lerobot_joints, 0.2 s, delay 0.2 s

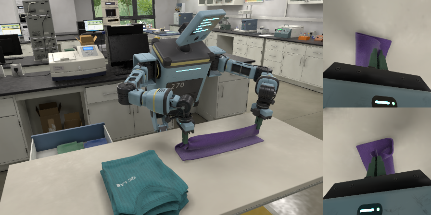R joints 108 40 -88 90 89 -88 -36, 535 -216 879, -8 5 -100, -99 7 9, 4. L joints 105 36 -83 81 88 -91 -45, 562 217 877, -10 -5 -99, 99 0 -10, 3. Torso joints 411. Base. Camera 1538 -740 1516, -86 35 -37, 38 92 -3
{"right_j1.pos": 107.9, "right_j2.pos": 40.0, "right_j3.pos": -87.6, "right_j4.pos": 90.4, "right_j5.pos": 89.0, "right_j6.pos": -88.2, "right_j7.pos": -35.8, "right_grip.pos": 3, "left_j1.pos": 105.4, "left_j2.pos": 36.1, "left_j3.pos": -83.1, "left_j4.pos": 81.3, "left_j5.pos": 87.5, "left_j6.pos": -91.1, "left_j7.pos": -45.2, "left_grip.pos": 3, "t1.pos": 411.0, "forward.pos": 0.0, "left.pos": 0.0, "turn_left.pos": 0.0}

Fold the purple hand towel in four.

{"right_j1.pos": 105.7, "right_j2.pos": 36.8, "right_j3.pos": -87.9, "right_j4.pos": 83.2, "right_j5.pos": 88.8, "right_j6.pos": -87.4, "right_j7.pos": -39.8, "right_grip.pos": 2, "left_j1.pos": 103.6, "left_j2.pos": 32.7, "left_j3.pos": -83.5, "left_j4.pos": 73.7, "left_j5.pos": 86.9, "left_j6.pos": -90.2, "left_j7.pos": -49.9, "left_grip.pos": 1, "t1.pos": 411.0, "forward.pos": 0.0, "left.pos": -0.3, "turn_left.pos": 0.0}
